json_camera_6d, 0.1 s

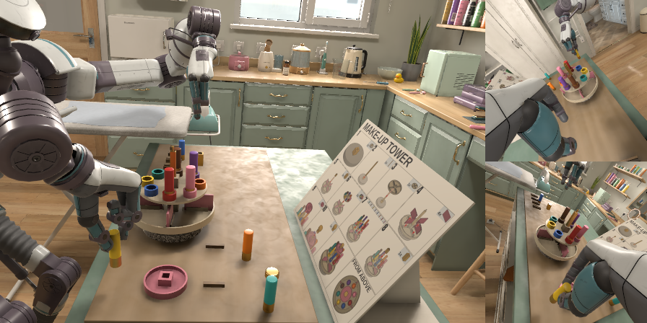R -216 126 632, -5 90 42, 54 -33 77, 4, tips 21 42 153, 24 76 155, 9 55 79. L -127 -146 1044, -7 91 40, -17 -40 90, 19, tips 21 -30 153, 22 -86 155, 8 -55 93. Camera 1343, 7 -92 -39
{"right": {"position": [-0.216, 0.126, 0.632], "rotation": [-0.839, -0.268, 0.474, 0.543, -0.333, 0.771], "gripper": 0.004, "thumb": [0.021, 0.042, 0.153], "index": [0.024, 0.076, 0.155], "middle": [0.009, 0.055, 0.079]}, "left": {"position": [-0.127, -0.146, 1.044], "rotation": [-0.983, 0.004, -0.185, -0.171, -0.404, 0.899], "gripper": 0.019, "thumb": [0.021, -0.030, 0.153], "index": [0.022, -0.086, 0.155], "middle": [0.008, -0.055, 0.093]}}

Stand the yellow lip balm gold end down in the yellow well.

{"right": {"position": [-0.212, 0.076, 0.654], "rotation": [-0.841, -0.266, 0.470, 0.538, -0.334, 0.774], "gripper": 0.000, "thumb": [0.023, 0.052, 0.150], "index": [0.025, 0.066, 0.152], "middle": [0.009, 0.055, 0.079]}, "left": {"position": [-0.127, -0.145, 1.045], "rotation": [-0.983, 0.003, -0.186, -0.171, -0.403, 0.899], "gripper": 0.019, "thumb": [0.022, -0.030, 0.153], "index": [0.022, -0.085, 0.155], "middle": [0.008, -0.055, 0.093]}}
